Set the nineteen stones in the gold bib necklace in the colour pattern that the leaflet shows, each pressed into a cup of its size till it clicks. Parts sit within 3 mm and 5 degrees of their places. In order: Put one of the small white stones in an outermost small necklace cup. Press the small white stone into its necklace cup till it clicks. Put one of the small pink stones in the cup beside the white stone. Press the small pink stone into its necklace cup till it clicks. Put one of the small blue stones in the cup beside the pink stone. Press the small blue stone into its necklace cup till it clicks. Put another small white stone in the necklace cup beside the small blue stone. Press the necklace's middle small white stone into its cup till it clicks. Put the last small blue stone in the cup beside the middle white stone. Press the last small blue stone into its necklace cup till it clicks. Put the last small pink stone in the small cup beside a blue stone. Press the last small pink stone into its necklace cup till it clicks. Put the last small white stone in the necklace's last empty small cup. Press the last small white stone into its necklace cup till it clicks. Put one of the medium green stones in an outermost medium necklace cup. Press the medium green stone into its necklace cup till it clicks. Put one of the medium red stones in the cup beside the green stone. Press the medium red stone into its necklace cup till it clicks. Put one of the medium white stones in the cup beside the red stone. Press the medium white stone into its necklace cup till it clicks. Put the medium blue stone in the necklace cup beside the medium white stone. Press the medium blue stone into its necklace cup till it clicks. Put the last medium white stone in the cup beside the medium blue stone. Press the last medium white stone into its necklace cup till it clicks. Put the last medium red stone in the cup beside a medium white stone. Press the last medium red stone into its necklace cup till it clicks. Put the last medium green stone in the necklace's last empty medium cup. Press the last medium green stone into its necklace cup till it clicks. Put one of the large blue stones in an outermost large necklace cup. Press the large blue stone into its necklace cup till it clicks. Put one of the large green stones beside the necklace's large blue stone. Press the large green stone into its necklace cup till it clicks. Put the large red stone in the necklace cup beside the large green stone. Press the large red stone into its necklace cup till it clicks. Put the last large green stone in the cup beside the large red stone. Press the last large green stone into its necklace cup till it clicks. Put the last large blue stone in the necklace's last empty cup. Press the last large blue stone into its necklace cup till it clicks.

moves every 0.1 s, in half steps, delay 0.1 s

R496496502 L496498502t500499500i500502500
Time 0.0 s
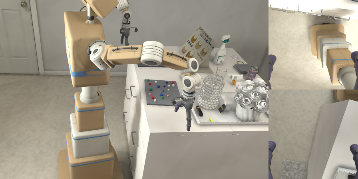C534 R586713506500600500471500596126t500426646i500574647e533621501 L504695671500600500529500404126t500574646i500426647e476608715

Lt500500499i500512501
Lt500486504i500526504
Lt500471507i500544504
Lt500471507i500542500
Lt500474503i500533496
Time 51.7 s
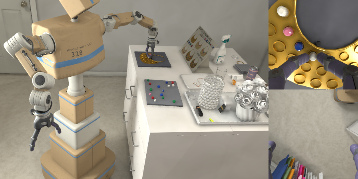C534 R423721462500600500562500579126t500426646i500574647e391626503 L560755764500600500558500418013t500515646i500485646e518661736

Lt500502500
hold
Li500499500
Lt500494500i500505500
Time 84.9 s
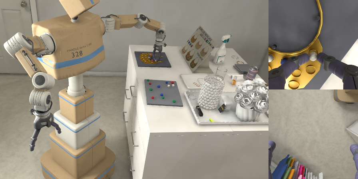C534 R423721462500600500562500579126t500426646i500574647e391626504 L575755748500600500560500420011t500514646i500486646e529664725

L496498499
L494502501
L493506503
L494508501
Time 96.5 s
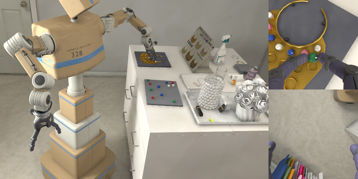C534 R423721462500600500562500579126t500426646i500574647e391626503 L566751753534584541577500436015t500515646i500484647e501661746

L477498610501464498500e488502507
L476498607500466500500e498500499
L477500598502470501500e504506498
L482504580503476499500
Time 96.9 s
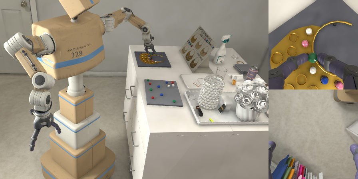C534 R423721462500600500562500579126t500426646i500574647e391626503 L562751774524584548589500455015t500515646i500484647e499662747

L486512560503484499500
L493518536
L495518518
L496508507
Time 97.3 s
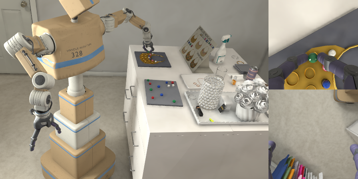C534 R423721462500600500562500579126t500426646i500574647e391626504 L560755786519584551593501464015t500515646i500484647e502663746

hold
hold
hold
L498496499
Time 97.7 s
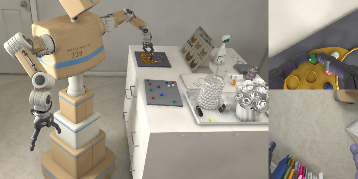C534 R423721462500600500562500579126t500426646i500574647e391626504 L559755786520584551593500464015t500515646i500484647e502663746

L499496497
L498496496
hold
hold
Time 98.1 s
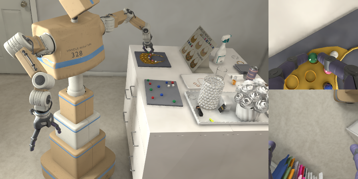C534 R423721462500600500562500579126t500426646i500574647e391626504 L560755785520584551593500464015t500515646i500484647e502663746

L498496499
hold
L498498499
L501502498
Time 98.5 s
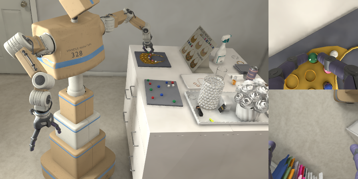C534 R423721462500600500562500579126t500426646i500574647e391626504 L560755785520584551593500464015t500515646i500484647e502663746

L501506498
L498506499
L497504501
hold
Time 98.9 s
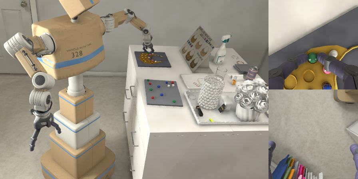C534 R423721462500600500562500579126t500426646i500574647e391626504 L560757785519584551593501464015t500515646i500484647e503664745

hold
hold
Lt500499500i500502500
L497494498t500499500i500501500
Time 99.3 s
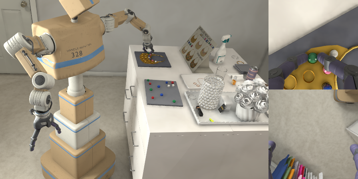C534 R423721462500600500562500579126t500426646i500574647e391626504 L560757785520584551593500464015t500515646i500484647e504664745

L497484498t500502500i500498500
L497476501t500504500i500497500
L497480501
Lt500503500i500499500
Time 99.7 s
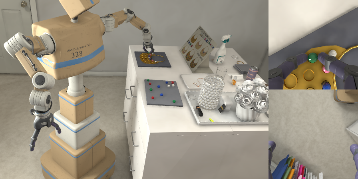C534 R423721462500600500562500579126t500426646i500574647e391626504 L560754785520584551593500464019t500518646i500482647e502663746

L497496501
hold
hold
hold
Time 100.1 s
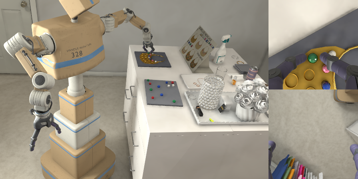C534 R423721462500600500562500579126t500426646i500574647e391626504 L560754785520584551593500464022t500520646i500481647e502663746

hold
hold
hold
L496498502t500494500i500506500
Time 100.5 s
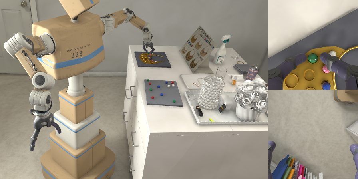C534 R423721462500600500562500579126t500426646i500574647e391626504 L560754785520584551593500464022t500520646i500481647e502663746

L496500502
Lt500494500i500506500
L498500499t500494500i500506500
L498506499t500494500i500506500
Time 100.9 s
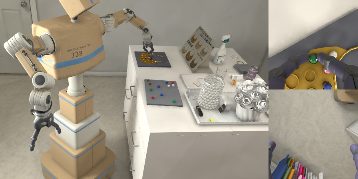C534 R423721462500600500562500579126t500426646i500574647e391626504 L560755785519584551593501464009t500513646i500487647e502663745

L497512501t500494500i500506500
L496512499i500506500
L496514499t500497498i500506497
Lt500496498i500507497
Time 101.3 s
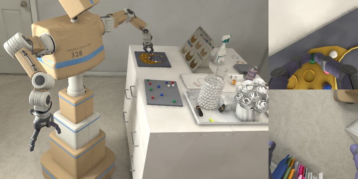C534 R423721461500600500562500579126t500426646i500574647e391626504 L560756785520583552593500464003t500510647i500490648e503663745

L497512501497500501500i500506497
L497512501
hold
L497508501t500497499i500505498
